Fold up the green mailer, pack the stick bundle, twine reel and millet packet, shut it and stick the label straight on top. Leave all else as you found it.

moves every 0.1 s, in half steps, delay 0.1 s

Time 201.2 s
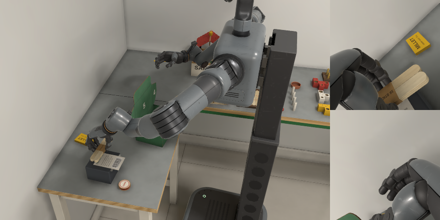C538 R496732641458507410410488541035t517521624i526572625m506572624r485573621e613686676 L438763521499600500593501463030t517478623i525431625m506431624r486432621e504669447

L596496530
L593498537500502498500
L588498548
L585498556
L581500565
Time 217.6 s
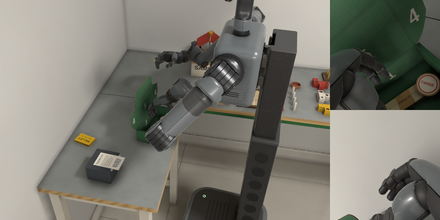C538 R496732641458507410410488541035t517521624i526572625m506572624r485573621e613686676 L495769579500600500592500460062t516492623i527414625m506414625r484414621e496715481

L459496408500502500500e520432403
L456498407e525426408
L452498407e528422420
L449498410t500502500i500499500m500498500r500499500e532420432
L441498417498502500500t500507500i501493500m500493500r499493500e531420442
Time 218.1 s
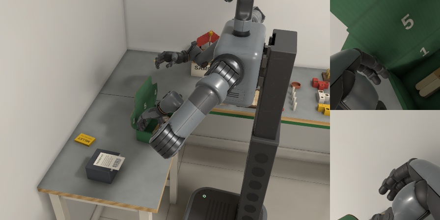C538 R496732641458507410410488541035t517521624i526572625m506572624r485573621e613686676 L484768554500600500591500459062t516492623i527414625m506414625r484414621e501697456

L436500421t500513500i501488500m500488500r499488500e525422457
L429500428500502500500t500516499i501485500m500484500r499488500e522434469
L420498437t501514498i501488499m500486500r499489500e518450480
L411500450i501493499r499492500e503468494
L403500468r499494500e485480508
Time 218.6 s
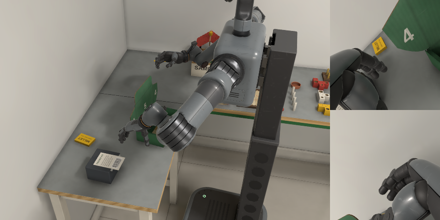C538 R497732641458507410410488541035t517521624i526572625m506572624r485573621e613686676 L465768534500600500591500457096t517509623i529397624m506397625r483399622e508678445

L400500488500502500500t500501500e470500522
L401502510
L403502528
L406502542
L414504555500502502500
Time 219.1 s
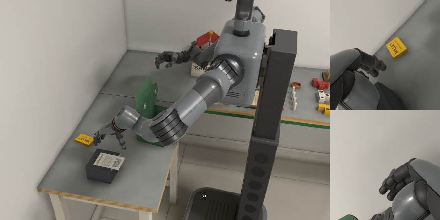C538 R496732641458507410410488541035t517521624i526572625m506572624r485573621e613686676 L439768532501600500590499456096t517513622i529394624m506393625r482393621e500679451

L419506562
L424508568e447524573
L428510571
L433512575498502502500
L435518577
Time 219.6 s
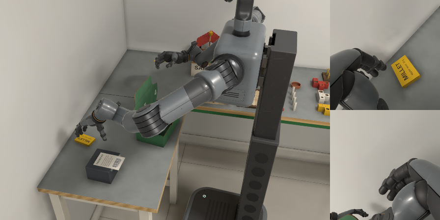C538 R496732641457507410410488542035t517521624i526572625m506572624r485573621e613686676 L417770549501600500590500455096t517513622i529394624m506393625r482393621e486686469

L438530572
L445538563
L466526538
hold
hold
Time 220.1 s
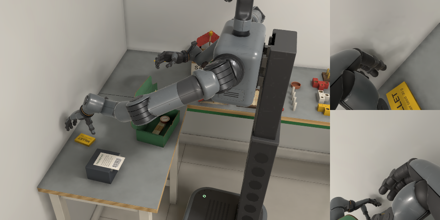C538 R496732641457507410410488542035t517521624i526572625m506572624r485573621e613686676 L402777566501600499589499454096t517513622i529394624m506393625r482393621e479693493

hold
hold
L500502502
L500522502502500500500
L502558500e507528523
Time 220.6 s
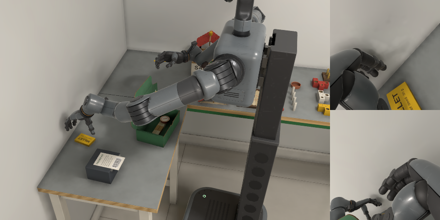C538 R496732641458507410410488541035t517521624i526572625m506572624r485573621e613686676 L402777566500600499589500455096t517513622i529394624m506393625r482393621e479694492

L504572498t500499500i500501500m500501500r500501500
L502556500500502500500
L500536500
L500526500
L502516500
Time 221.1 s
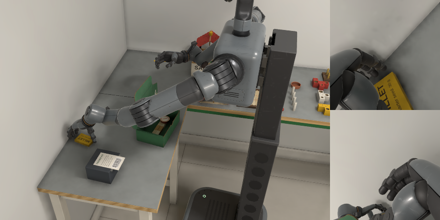C538 R496732641458507410410488541035t517521624i526572625m506572624r485573621e613686676 L402792566500600500589500454096t517512622i529395624m506394625r482394621e482702500

L502508498
hold
L500506498
hold
hold
hold
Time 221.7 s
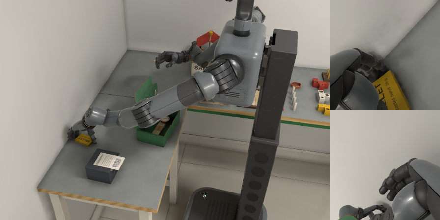C538 R497732641458507410410488541035t517521624i526572625m506572624r485573621e613686676 L402793566499600501589501454096t517512622i529395624m506394624r482394621e482703500

hold
L502504498
L502500498t499491501i499507501m500503500r500502500
Lt499489501i499509501m500505500r500504500
Lt500491501i499508501
Lt500492500i499506500m500506500r500504499
Lt500497500i500501500m500506500r500503499
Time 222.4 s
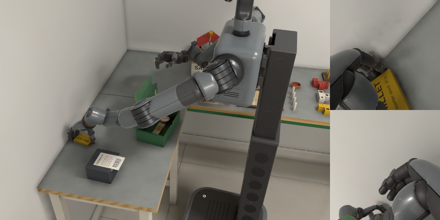C538 R496732641458507410410488541035t517521624i526572625m506572624r485573621e613686676 L402793566500600500589500454086t517502623i528403625m506397624r483398621e482702499

Lm500506500r500504500
Lm500506501r501506500
Lm500506501
Lt500494501i500504501m500502501r500502500
Lt500488501i500506501m500502500
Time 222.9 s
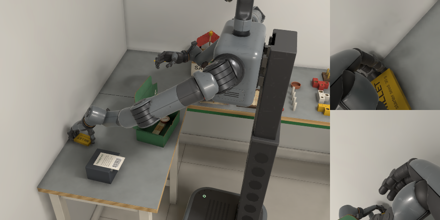C538 R497732641458507410410488541035t517521624i526572625m506572624r485573621e613686676 L402793566500600500589500454082t517501623i528403624m506403624r483404621e482702499

Lt500482501i499508501m500503500r500502500
Li499509501m500504500
L500500500m500505500
L500490500t501484500
L500474500r500503501
L498444500
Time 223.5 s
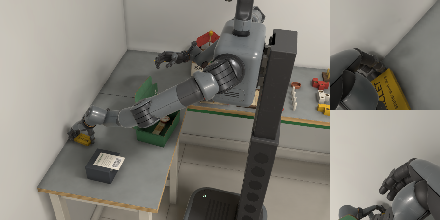C538 R496732641458507410410488541035t517521624i526572625m506572624r485573621e613686676 L403792566500600500589500454079t516499623i528404625m506403624r483404621e482702499

L500424500
L500444500
L502480500
hold
hold
